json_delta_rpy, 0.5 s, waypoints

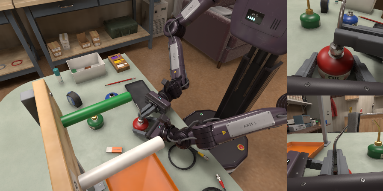R 611 -98 83, 99 16 1, 16 -99 1, 6. L 618 -96 21, 32 -87 -37, -94 -34 0, 69. Camera 870 261 668, -41 -55 -73, -81 59 1

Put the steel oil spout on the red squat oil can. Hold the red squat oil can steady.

{"right": {"position": {"x": -0.6, "y": 0.1, "z": -1.6}, "rotation": {"roll": -0.1, "pitch": 0.2, "yaw": -0.9}, "grip": 0.33}, "left": {"position": {"x": 0.6, "y": -1.0, "z": 1.0}, "rotation": {"roll": 0.2, "pitch": -0.1, "yaw": 0.0}, "grip": 0.54}}
